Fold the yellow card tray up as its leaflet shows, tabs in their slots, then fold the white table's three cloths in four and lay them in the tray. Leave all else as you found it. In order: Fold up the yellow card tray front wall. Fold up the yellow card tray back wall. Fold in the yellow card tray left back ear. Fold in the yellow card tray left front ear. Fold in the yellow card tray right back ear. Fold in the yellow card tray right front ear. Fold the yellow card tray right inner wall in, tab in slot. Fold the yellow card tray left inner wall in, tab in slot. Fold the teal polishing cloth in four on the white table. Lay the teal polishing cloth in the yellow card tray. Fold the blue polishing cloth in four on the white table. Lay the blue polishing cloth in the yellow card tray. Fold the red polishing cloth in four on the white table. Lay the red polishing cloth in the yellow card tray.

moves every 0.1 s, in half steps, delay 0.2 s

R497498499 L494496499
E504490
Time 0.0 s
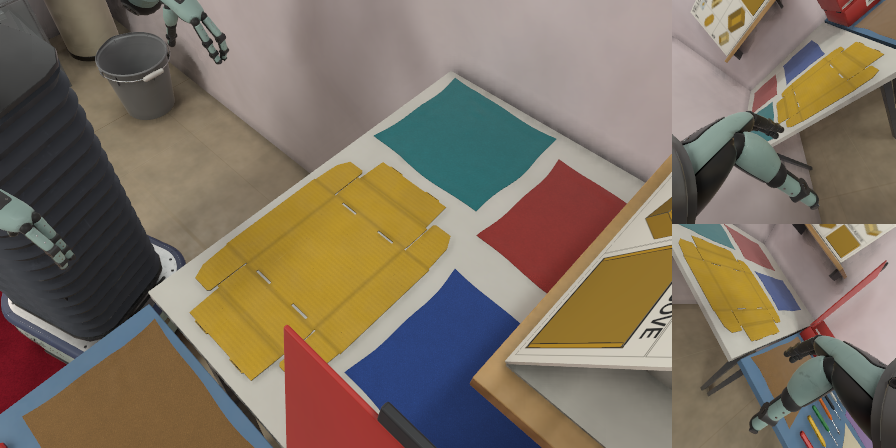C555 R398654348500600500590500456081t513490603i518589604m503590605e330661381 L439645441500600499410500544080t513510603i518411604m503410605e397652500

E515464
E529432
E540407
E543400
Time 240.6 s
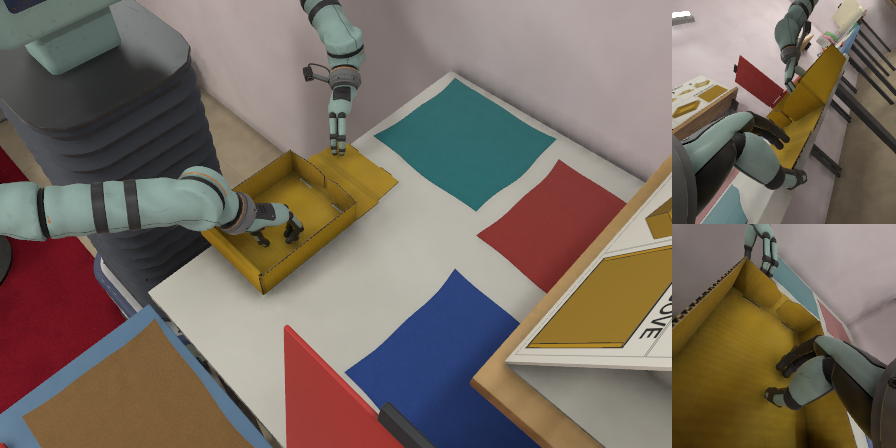C555 R473694378502600502593497536025t513520604i518559606m503558605e381631350 L499696434499586450500550586042t513488605i518433605m503433606e465641533

hold
hold
Rt500498501 L499498499t500499500
L499496499
L497490497500502500500
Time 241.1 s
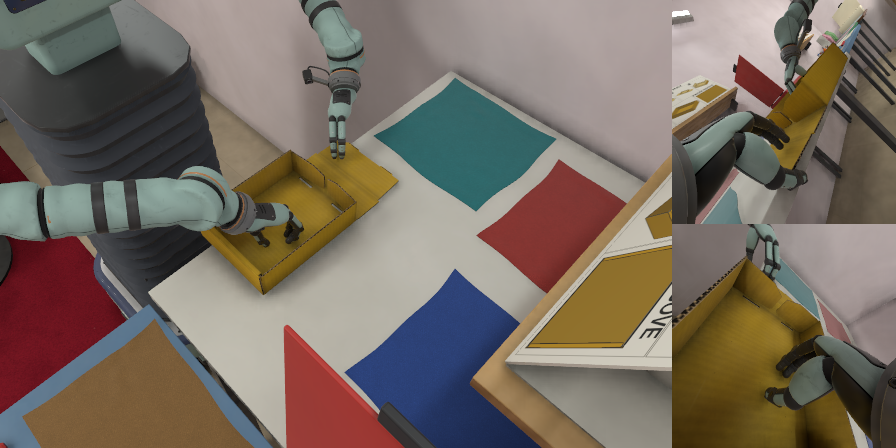C555 R473694378502600502593497536025t513520604i518559606m503558605e381631350 L499696432499587450501550587042t513489605i518433605m503433606e466642531

L497482494501504499500
L499478493503510500500
L500476489503516500500t499498500
L502474484504522499500e541480477
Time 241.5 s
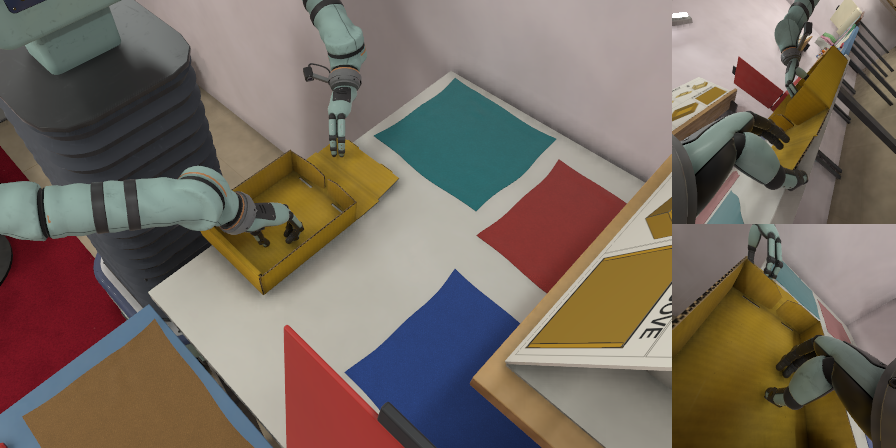C555 R474694378502600502593497536025t513520604i518559606m503558605e381631350 L499694431498587450503550587043t513489605i518433605m503433606e467641532

L502470482506528500500
L502468479507530499500
L500466475509532497500t499496499
Rt503497502 L499466470511532497500
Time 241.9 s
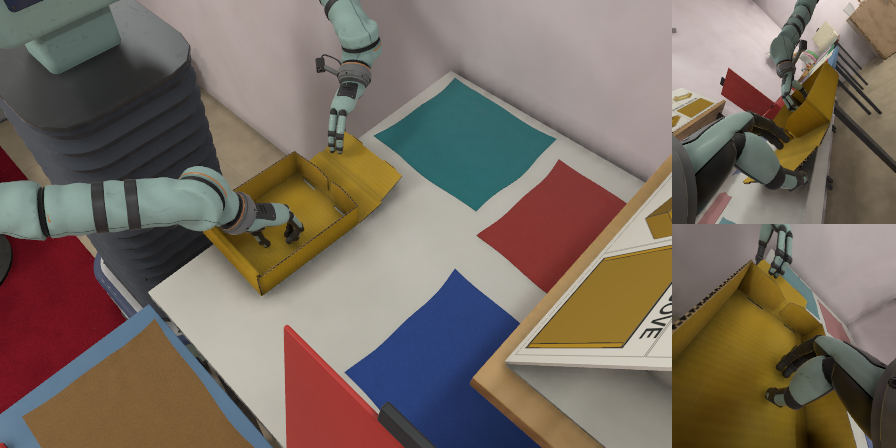C555 R474694377502600502593497536025t512521604i518559606m503558605e381631350 L500688429490588454518547586043t513490605i518433605m503433606e475636528

L498466469513532496500
L493466467514532495500t500496500
Rt505496501 L489466466517530492500t500496500
Rt506496501 L486468463516526490500
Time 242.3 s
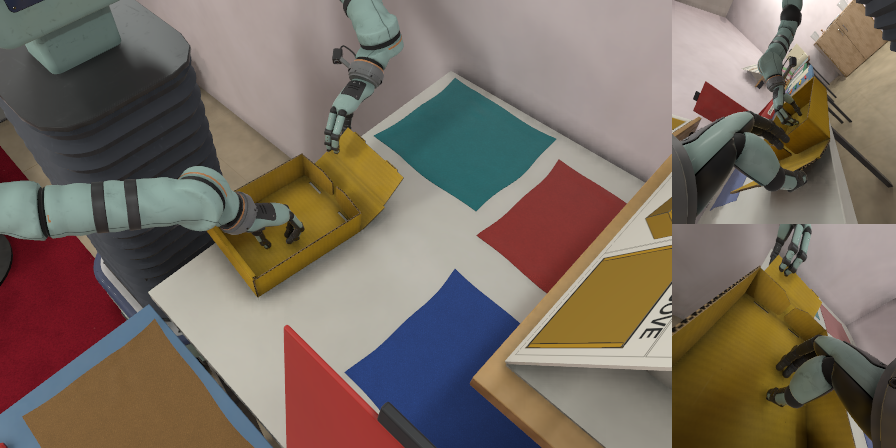C555 R474694377502600501593497536025t510521605i518559606m503558605e381631350 L499681423483592465540539583043t512489604i518433605m503433606e485630520

Rt507496500 L485468462516522490500t499496500
Rt508495500 L482472462516520490500
L481476463513516490500
Rt508495501 L476478464509510492500
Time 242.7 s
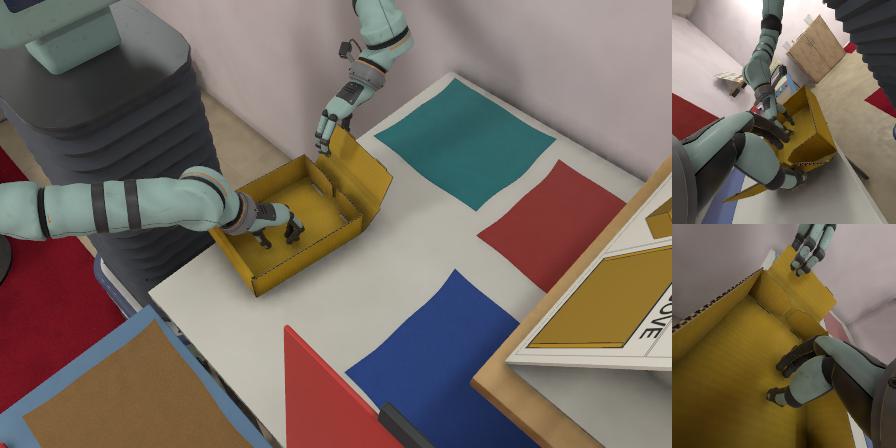C555 R474694377502600501593497536025t510521605i518559606m503558605e381631350 L497675416485597479557526578041t513487604i518433605m503433606e494624510

Rt508495501 L476480464506506494500t500498500
Rt509495501 L478484466504502496500
L476488467504500496500
L475490469504500496500
